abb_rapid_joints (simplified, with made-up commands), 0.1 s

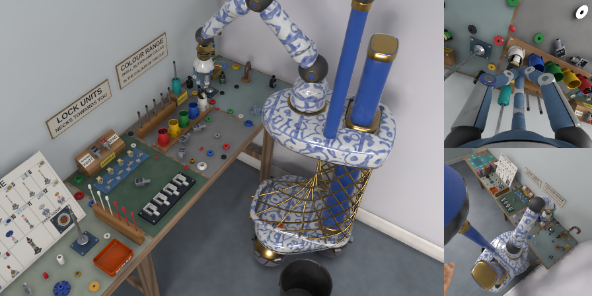R joints -6 36 -12 106 9 36 -80, 529 -35 161, 5 -3 -100, 37 93 -1, 0, tips 0 -8 146, 9 3 147, -4 5 146. Torso joints 584. Base. Camera -87 1408 1376, 24 -65 -72, -94 -34 0
MoveAbsJ [-5.7,35.5,-11.9,105.7,9.2,36.4,-79.5], v10, fine, tool0;
g_MoveTo 0.0;
Set_thumb [0.0,-7.7,146.4];
Set_index [8.7,2.6,147.5];
Set_middle [-4.4,5.4,145.5];
Set_torso [584.3];
Set_base [0.0,0.0,0.0];

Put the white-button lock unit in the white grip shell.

MoveAbsJ [-4.7,37.0,-11.6,102.8,9.3,39.0,-80.0], v150, fine, tool0;
g_MoveTo 31.4;
Set_thumb [0.0,-25.7,146.3];
Set_index [22.7,12.6,146.5];
Set_middle [-23.4,12.4,146.5];
Set_base [0.3,-0.1,0.0];
